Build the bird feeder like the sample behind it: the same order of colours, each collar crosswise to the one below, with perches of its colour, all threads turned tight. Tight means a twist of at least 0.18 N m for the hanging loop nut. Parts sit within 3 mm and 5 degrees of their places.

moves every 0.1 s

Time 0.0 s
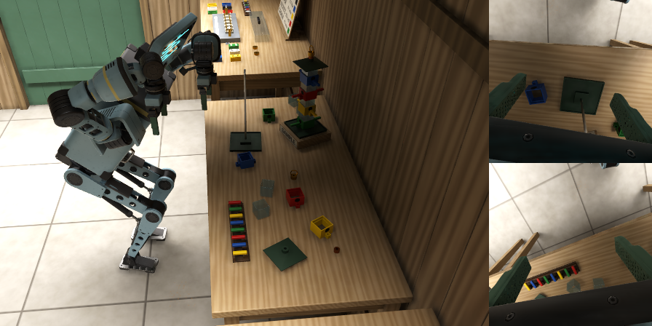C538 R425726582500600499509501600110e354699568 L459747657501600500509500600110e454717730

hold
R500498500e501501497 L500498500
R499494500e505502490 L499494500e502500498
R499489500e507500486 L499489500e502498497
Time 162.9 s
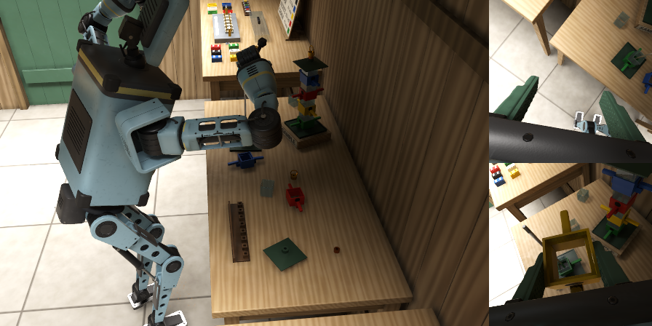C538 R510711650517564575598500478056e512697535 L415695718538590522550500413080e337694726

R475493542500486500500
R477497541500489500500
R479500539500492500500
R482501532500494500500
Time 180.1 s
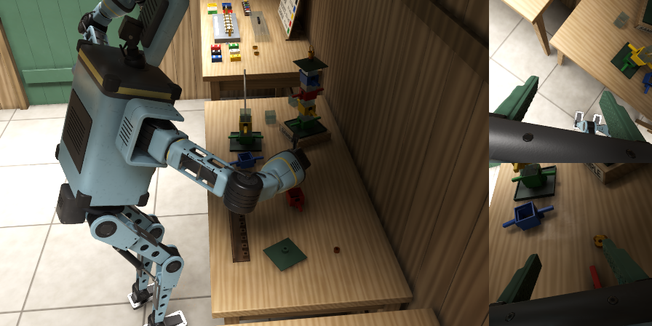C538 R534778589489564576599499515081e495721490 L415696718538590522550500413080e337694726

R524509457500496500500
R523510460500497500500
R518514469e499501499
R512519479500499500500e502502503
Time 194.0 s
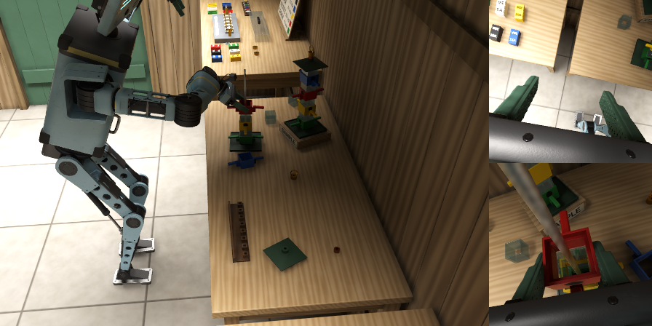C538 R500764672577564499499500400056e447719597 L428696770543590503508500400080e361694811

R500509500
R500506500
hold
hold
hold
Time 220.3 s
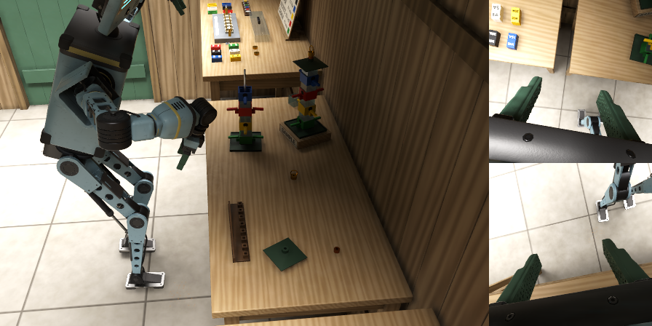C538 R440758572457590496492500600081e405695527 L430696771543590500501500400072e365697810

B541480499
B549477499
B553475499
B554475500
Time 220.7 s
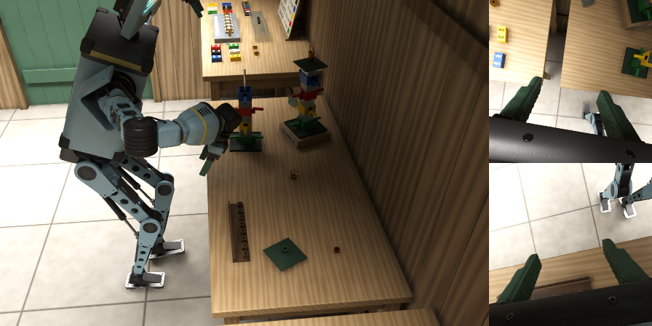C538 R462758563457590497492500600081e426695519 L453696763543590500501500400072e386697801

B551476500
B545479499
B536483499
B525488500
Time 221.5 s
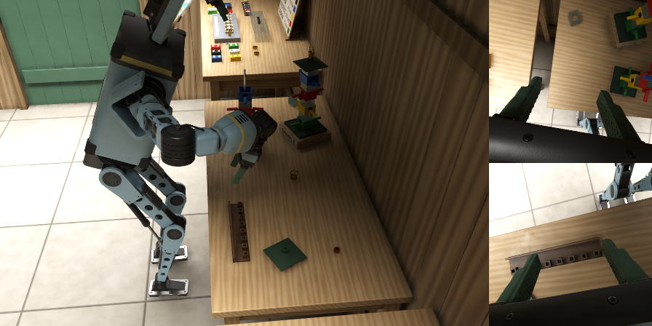C538 R486758554456590497492500600081e450695510 L477696753543590500501500400072e411697792

hold
hold
hold
hold
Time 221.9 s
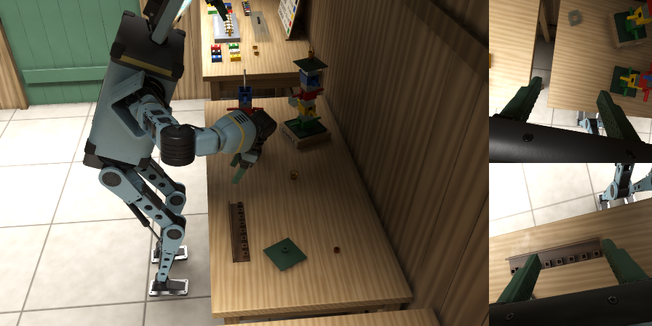C538 R487758554456590497492500600081e450695510 L477696753543590500501500400072e411697792

L501501500
L508506500500497498500
L517513500501494496500
L527522500501491494500
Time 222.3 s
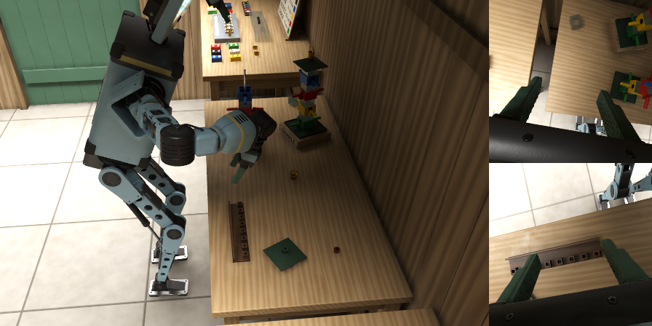C538 R486758554456590497492500600081e450695510 L481699753546589503505500400072e411698792

L535529499501488491500
L539533500501488490500
L539534500502488490500
L539534499502489490500
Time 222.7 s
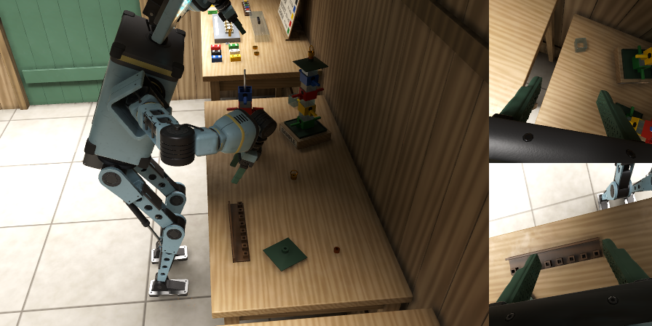C538 R486758554456590497492500600081e450695510 L497713753556582514523501403072e414701792

L539535499502490490500
L537535500502491491500
L536536500502491491500
L536537500503492491500e523510495
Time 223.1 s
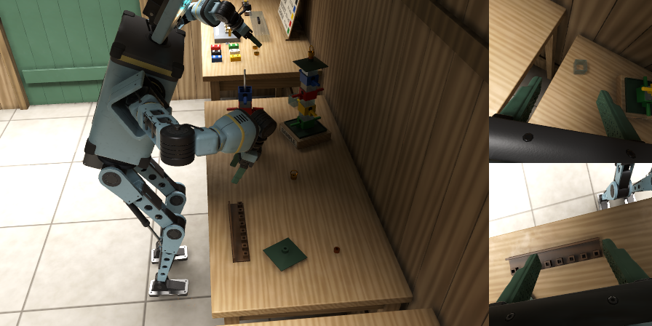C538 R486758554456590497492500600081e450695510 L513728753564573524537499407072e423705791

L535538500503493491500
L534538499503494492500
L533540499503495493500
L533540500503496493500
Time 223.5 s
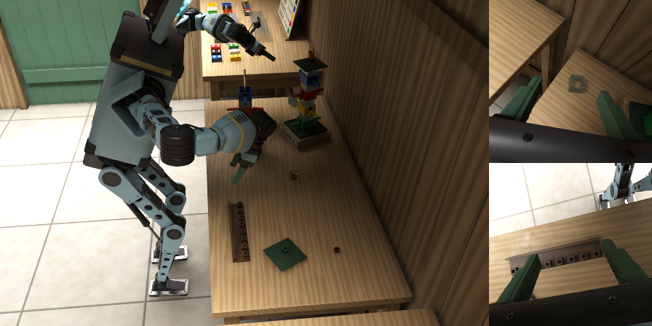C538 R486758554456590497492500600081e450695510 L528745752569564534545499411072e434712787

L532540500504496493500
L531541500504497494500
L531541499504498494500
L531541499504498495500
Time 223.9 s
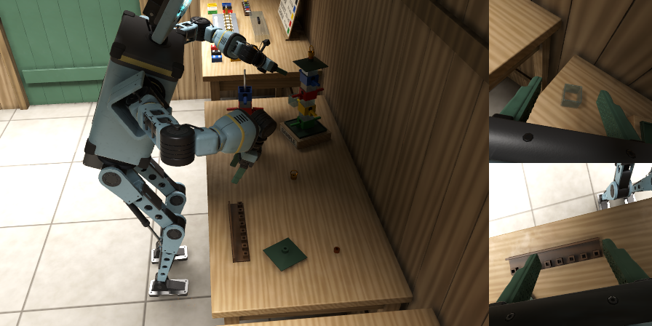C538 R486758554456590497492500600081e450695510 L542763752573555540548499413072e445721781

L530542500503498495500e523520480
L524541500503498496500
L517540500503499497500
L510534500
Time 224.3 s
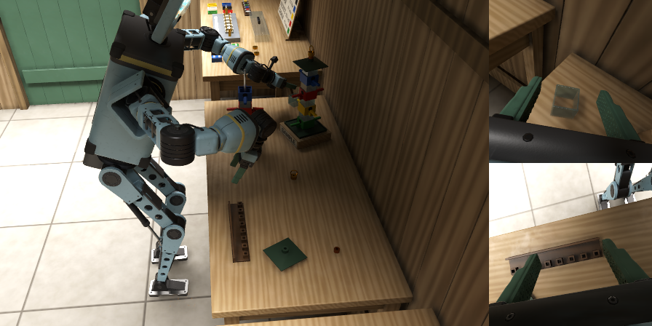C538 R487758554456590497492500600081e450694510 L553781752575549544550500414072e453730772

L504525500
L501513500
hold
hold
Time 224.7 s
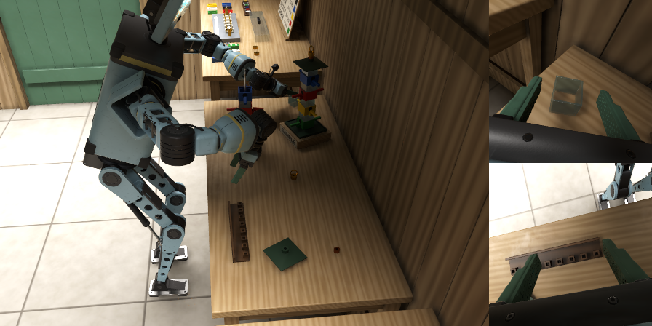C538 R486758554456590497492500600081e450694510 L554788751576548544550500414072e454734770

hold
hold
L504506503
L509513505500499500500
L512520506
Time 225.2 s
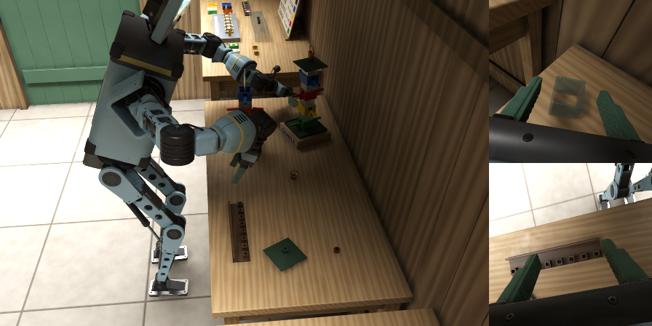C538 R486758554456590497492500600081e450694510 L556792753575548545551500414072e455735769

L513522507
L511522507
L509518505
L506512503
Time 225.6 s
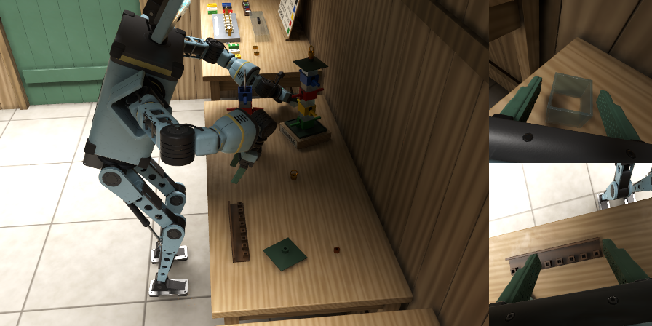C538 R486758554456590497492500600081e450694510 L561800756575548545551500414072e458739763

L503507502500500500469
L501503501
L500501500
hold
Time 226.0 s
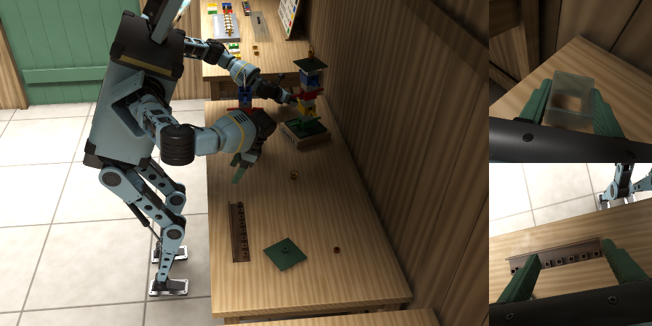C538 R486758554456590497492500600081e450694510 L562802756575548545551500414047e458740762

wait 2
L500498500500500500491
L500490500
L500479500
L499469499499501499500
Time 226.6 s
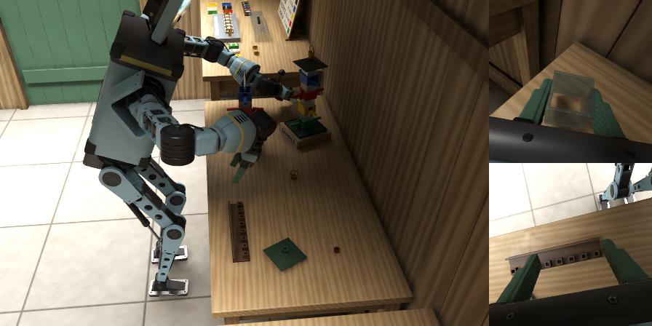C538 R487758554456590497492500600081e450694510 L561795756575548544551500414047e458738764

L499464497499502498500e495481515
L496465491498507495500
L493468484496512492500
L491468481495515490500
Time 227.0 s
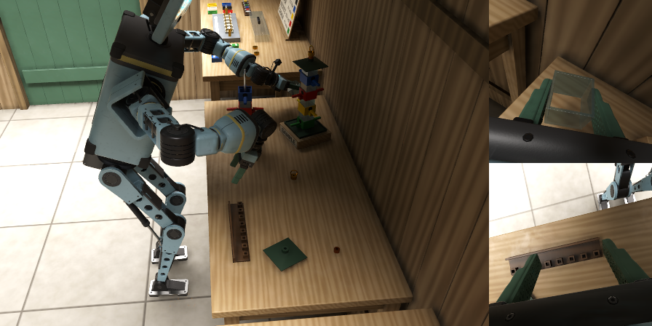C538 R487758554456590497492500600081e450695510 L559780751584543532539492408047e453732772

L489467478495517489500
L488467476495518489500
L488466475496519489500
L487465475496521490500
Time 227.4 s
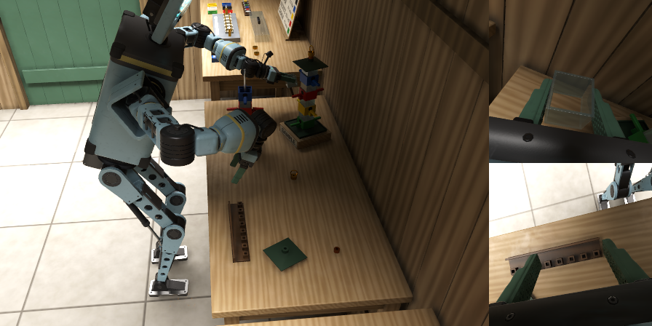C538 R486758554456590497492500600081e450695510 L554766740595530504510481402047e442727780

L485464474496522490500
L483462471497524490500
L481460469498526490500
L479459467499527491500
